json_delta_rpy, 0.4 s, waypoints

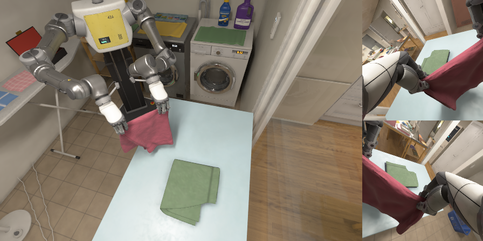R 831 -98 317, 6 1 -100, 97 22 6, 2, tips 16 34 134, 25 52 135, 2 54 136, -12 51 132. L 803 97 317, 7 1 -100, -99 -12 -7, 3, tips 16 -34 135, 25 -51 135, 9 -54 137, -11 -53 132. Base. Camera 1377 -20 986, -57 22 -80, 41 91 -4

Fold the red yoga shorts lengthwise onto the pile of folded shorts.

{"right": {"position": {"x": 2.5, "y": -2.5, "z": -0.3}, "rotation": {"roll": 0.0, "pitch": 0.0, "yaw": 0.8}, "grip": 0.00, "thumb": {"thumb_x": 4.9, "thumb_y": 36.5, "thumb_z": -16.0}, "index": {"index_x": -5.8, "index_y": -19.9, "index_z": -10.4}, "middle": {"middle_x": 3.2, "middle_y": -12.9, "middle_z": -7.0}, "ring": {"ring_x": 0.1, "ring_y": -0.2, "ring_z": -0.2}}, "left": {"position": {"x": -0.5, "y": -2.1, "z": 1.2}, "rotation": {"roll": 0.1, "pitch": 0.0, "yaw": 0.8}, "grip": 0.00, "thumb": {"thumb_x": 5.0, "thumb_y": -42.0, "thumb_z": -19.0}, "index": {"index_x": -6.7, "index_y": 19.8, "index_z": -9.7}, "middle": {"middle_x": -4.1, "middle_y": 13.2, "middle_z": -7.2}, "ring": {"ring_x": 0.1, "ring_y": 2.0, "ring_z": -0.9}}, "base": {"forward": 0.1, "left": -0.2, "turn_left": 0.0}}
